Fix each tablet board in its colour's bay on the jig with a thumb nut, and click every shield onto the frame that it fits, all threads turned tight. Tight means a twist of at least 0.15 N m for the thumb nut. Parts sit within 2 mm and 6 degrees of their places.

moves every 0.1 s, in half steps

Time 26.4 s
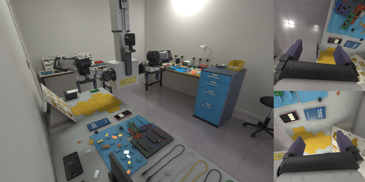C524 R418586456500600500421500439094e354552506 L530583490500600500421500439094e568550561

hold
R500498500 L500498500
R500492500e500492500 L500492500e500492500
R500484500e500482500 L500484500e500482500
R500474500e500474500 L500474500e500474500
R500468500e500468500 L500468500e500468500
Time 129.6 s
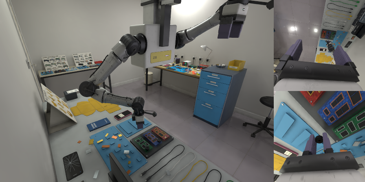C524 R508645432505600506513505401022e425579446 L597506400500600500420500440094e637473470

R620500457496464501500
R618498456493464501500
R617498457494464503500
R613500461496464501500
R595504467496466501500
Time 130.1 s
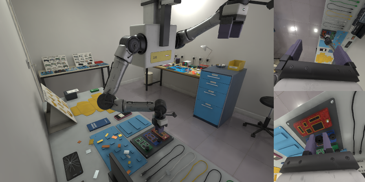C524 R538646421501600502545501411022e454595433 L598506400500600500420500440094e637473470

R573510472496470501500
R543522484497474503500
R519530493499478501500
R501522499500486500500
hold
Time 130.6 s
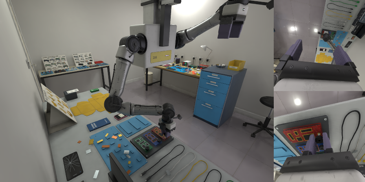C524 R546651418500600501561501421022e466597428 L597506400500600500420500440094e637473470

R500500500
hold
hold
hold
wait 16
R500504500
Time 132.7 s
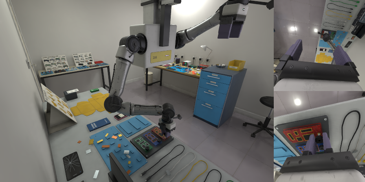C524 R546651418500600501561501421022e466597428 L597506400500600500420500440094e637473470

R499508501
R499512501
R499512501
R500510500
R500510500
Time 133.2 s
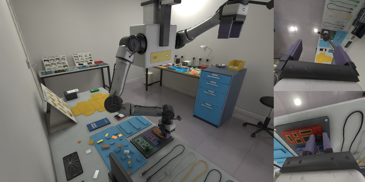C524 R546653418500600501561501421022e466597429 L597506400500600500420500440094e637473470

hold
hold
R500500500
hold
hold
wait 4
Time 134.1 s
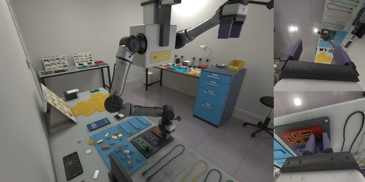C524 R546654418500600501561501421022e466597429 L597506400500600500420500440094e637473470

R500500500500540500500
R500500500500582500500
R500500500500602500500
R500500500500604500500
R500500500499602499500
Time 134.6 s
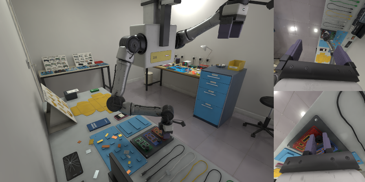C524 R546654418500600501500501400022e467602440 L597506400500600500420500440094e637473470

R500500500500602500500
R501500499500602500500
R501500499500602500500e538520583
R501500499500602500500
R501500499500602500500
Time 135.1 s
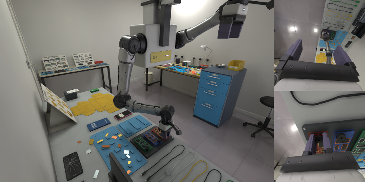C524 R546654419500600500420500440022e476607461 L597506400500600500420500440094e637473470

R501500499499602499500
R501500499499602499500
R501500499500602500500
R500500500500596500500
R500500500500562500500
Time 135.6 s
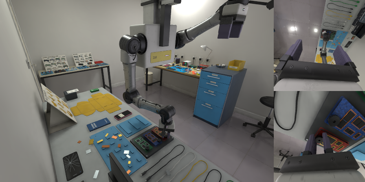C524 R546654419500600499404501527022e491608479 L598506400500600500420500440094e637473470

hold
hold
hold
hold
R500500500500500500510
R500500500500500500504
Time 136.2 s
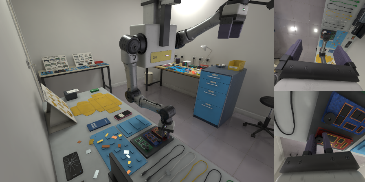C524 R546654418500600499407501537022e493608481 L597506400500600500420500440094e637473470

hold
hold
R501500499
R506500497
R508500500
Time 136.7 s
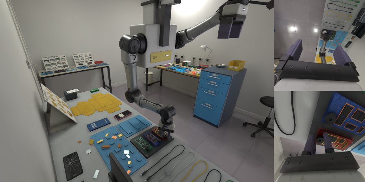C524 R547654418500600499407500537026e493608481 L597506400500600500420500440094e637473470

R512500513
R514500526
R505500526
R493500510
R478500474
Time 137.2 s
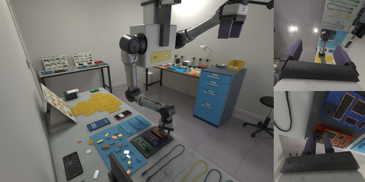C524 R547654422501600499407501536027e493607484 L598506400500600500420500440094e637473470

R476500451
R485500456
R506500483
R522502526501500501500e507498507
R524502551
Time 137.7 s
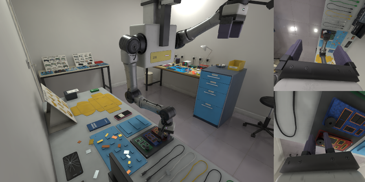C524 R546654418499600500407500537026e493608479 L597506400500600500420500440094e637473470

R515500544
R497500517
R476500473
R474500450
R487500457
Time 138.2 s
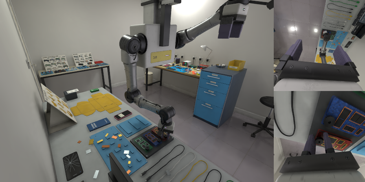C524 R545654416500600500407500537026e492608480 L598506400500600500420500440094e637473470

R505500485
R522502526
R525500549
R513500543
R495500515
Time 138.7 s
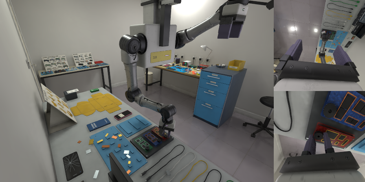C524 R548654422500600500407500537026e493607483 L598506400500600500420500440094e637473470

R478500474
R474500450
R487500457
R506500483
R522500526
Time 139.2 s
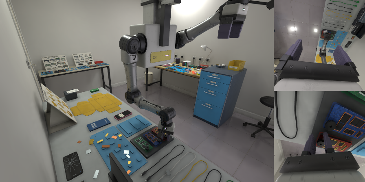C524 R545654415500600500407500537026e493608478 L597506400500600500420500440094e637473470

R526500550
R515500544
R495500515
R478500474
R474500450e488508462
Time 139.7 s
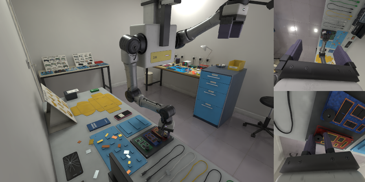C524 R546654419501600500407501536026e493607482 L598506400500600500420500440094e637473470

R487500457
R506500483
R522500526
R526500550
R513500543
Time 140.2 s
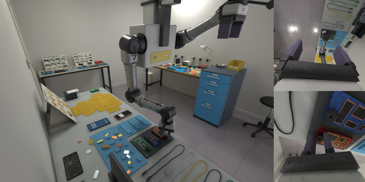C524 R547654421500600500407500537026e493608481 L597506400500600500420500440094e637473470

R494500517
R478500474
R474500450
R485500456
R506500483
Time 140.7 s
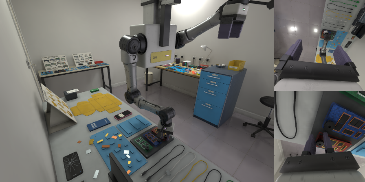C524 R545654415500600500407500537026e492608478 L597506400500600500420500440094e637473470

R522502526
R526500550
R515500544
R494500517
R478500474
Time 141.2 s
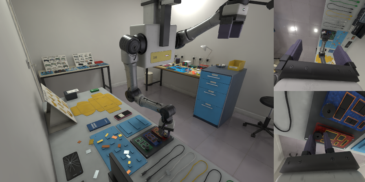C524 R547654422500600500407500536027e493607483 L598506400500600500420500440094e637473470

R474500450
R485500456
R506500483
R522500526
R526500550e501494530
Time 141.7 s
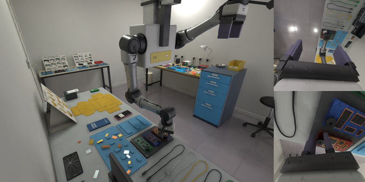C524 R546654418499600500407499537026e494608479 L597506400500600500420500440094e637473470

R515500544
R495500515
R478500474
R474500450
R488500456
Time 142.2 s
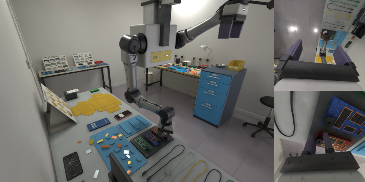C524 R545654416500600500407501537026e492608480 L598506400500600500420500440094e637473470

R506500483
R522500526
R526500550
R513500543
R494500517
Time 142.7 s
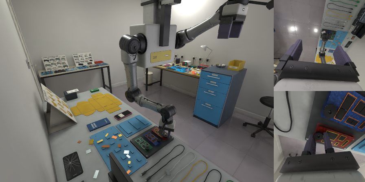C524 R548655422500600500407500537026e493607483 L598506400500600500420500440094e637473470

R479500476
R476500451
R487500454
R503500477
R515502510
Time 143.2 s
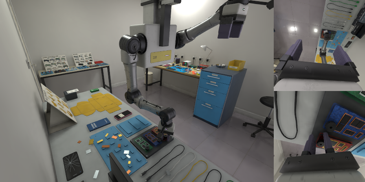C524 R545655415499600500407500537026e493608478 L597506400500600500420500440094e637473470

R516500526
R511500523
R503500514
hold
hold
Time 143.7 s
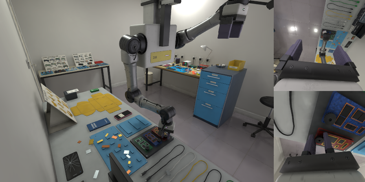C524 R546655418500600500407500537026e493608481 L597506400500600500420500440094e637473470

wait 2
R500500500500500500503
hold
R500500500500498500500
R500500500500470500500
R500500500500434500500e451506455
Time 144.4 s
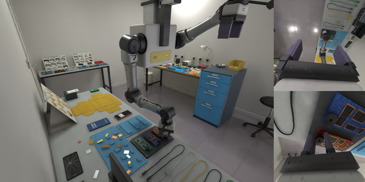C524 R546655419500600500404500529029e492608480 L598506400500600500420500440094e637473470

R497500497500412500500
R497500497500406500500
R501500501500404500500
R501500501500408500500
R499500499501438499500
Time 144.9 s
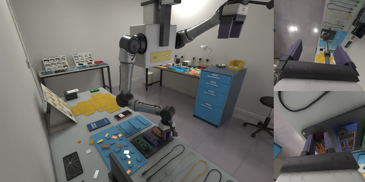C524 R546655419500600499414499449029e477608463 L597506400500600500420500440094e637473470

R499500499501474499500
hold
R501500501500500500484
hold
hold
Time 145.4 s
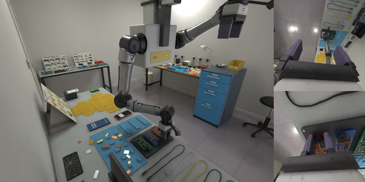C524 R546655418500600499421500439028e476607460 L597506400500600500420500440094e637473470

hold
hold
hold
R500500500500502500500
R500500500500514500500
R500500500500530500500
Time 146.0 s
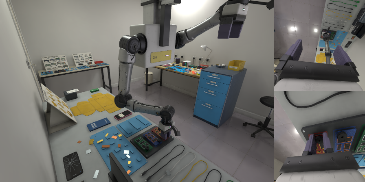C524 R546655418500600499417500444023e476608461 L597506400500600500420500440094e637473470

R500500500500540500500
R500500500500542500500
R500500500500544500500
R500500500500544500500
R499500501500542500500
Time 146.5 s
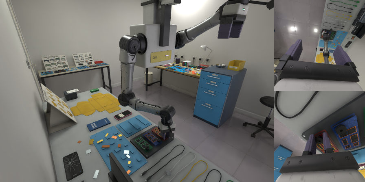C524 R546655418500600499402500479023e481608469 L598506400500600500420500440094e637473470

R499500501500542500500
R500500503501542501500
R499500504501542501500
R500500503500542500500
R501500501500542500500
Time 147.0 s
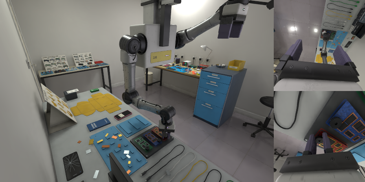C524 R546655418500600500401500516022e488608476 L597506400500600500420500440094e637473470

R500500500500542500500
R500500500500544500500
R500500500500544500500
R500500500500544500500
R500500500500544500500e525496520
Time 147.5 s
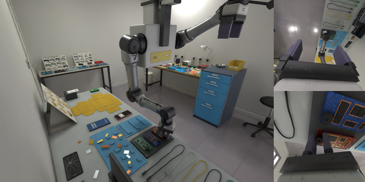C524 R546655418500600500414500550022e495607483 L597506400500600500420500440094e637473470

R500500500500544500500
R500500500500544500500e513498510
R500500500500544500500e503498503
R500500500500544500500e494500497
R500500500500544500500e499500501
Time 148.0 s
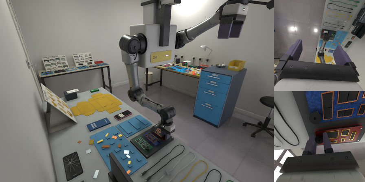C524 R546655418500600500438500579023e498607484 L597506400500600500420500440094e637473470

R500500500500544500500e506498506
R500500500500542500500e501500501
R500500500500530500500
hold
hold
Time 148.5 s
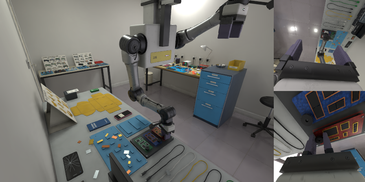C524 R546655418500600500459500591023e498607485 L598506400500600500420500440094e637473470

hold
R500500500500502500500e496500499
R500500500500514500500e501500501
R500500500500528500500e503500503
R500500500500536500500e501500501
R499500499500536500500
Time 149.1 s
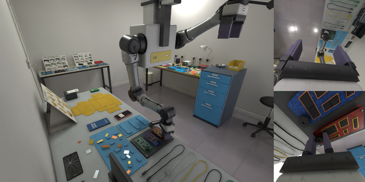C524 R546655418500600500474500597023e498607485 L598506400500600500420500440094e637473470

R499500499500536500500e504498504
R500500500499534501500e496500499
R500500500500522500500
hold
R500500500500502500500
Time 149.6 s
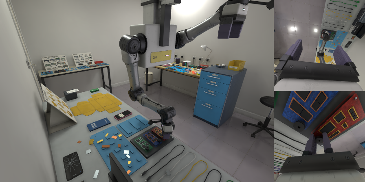C524 R546655418500600500498500600022e499607485 L597506400500600500420500440094e637473470

hold
hold
hold
R500500500500500500500
hold
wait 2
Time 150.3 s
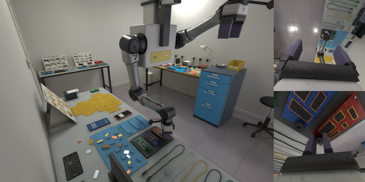C524 R546655418500600500499500600022e499607486 L597506400500600500420500440094e637473470

R500500500500498500510
R500500500500498500509
hold
hold
hold
hold
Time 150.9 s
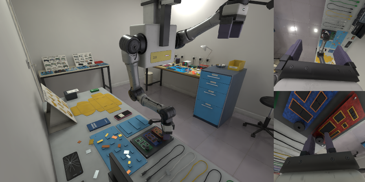C524 R546655418500600500498500600031e499607486 L597506400500600500420500440094e637473470

hold
hold
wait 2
R499480499499488499500
R493462496499476499490
R478462485497460497500
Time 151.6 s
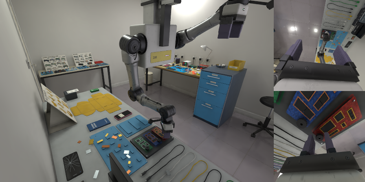C524 R546651418501600499490501599031e497607485 L597506400500600500420500440094e637473470

R458476474496446499500
R444488465496438499500e412506449
R439496462494434497500
R437500461494432497500
R439500462493432498500
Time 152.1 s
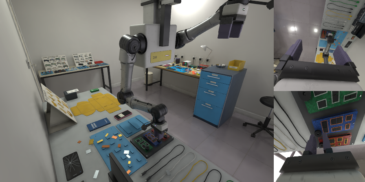C524 R532648410504600496439506579021e476607473 L597506400500600500420500440094e637473470

R440500461493434498500
R439500459492434500500
R437500461492434500500
R437498461492434500500
R437500461490434501500e411452442
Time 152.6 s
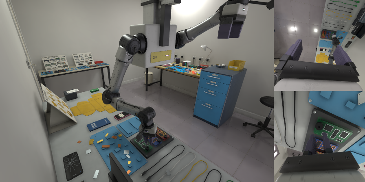C524 R516647399508599492405510530021e452600459 L597506400500600500420500440094e637473470

R437500461490432501500
R437500461490432504500
R437500461490434504500
R440500461489434503500
R440500461489434503500
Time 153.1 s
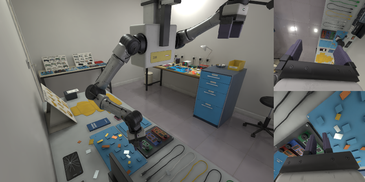C524 R500647389512599488405507469021e432585445 L598506400500600500420500440094e637473470

R446504466487440504500
R455510471489446503500
R473522484491458503500
R487528493494472503500
R499520499497486503500
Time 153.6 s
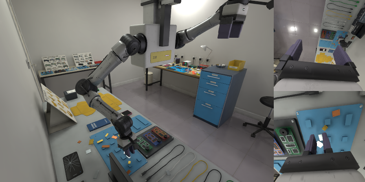C524 R490651383515598485427500431021e425575437 L597506400500600500420500440094e637473470

hold
hold
hold
hold
hold
hold
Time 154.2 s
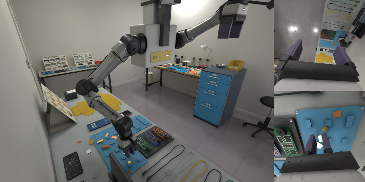C524 R490652383514598485429500430021e425575437 L597506400500600500420500440094e637473470

hold
hold
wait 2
R503520500508500506500
R504536499514498512500
R506536497513498510500
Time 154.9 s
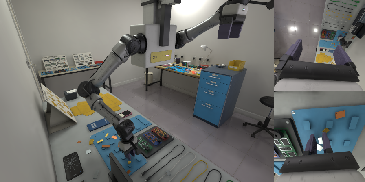C524 R491657383509599491429500429021e428577435 L598506400500600500420500440094e637473470

R503526497
R500516500
hold
hold
R500502500500500500485
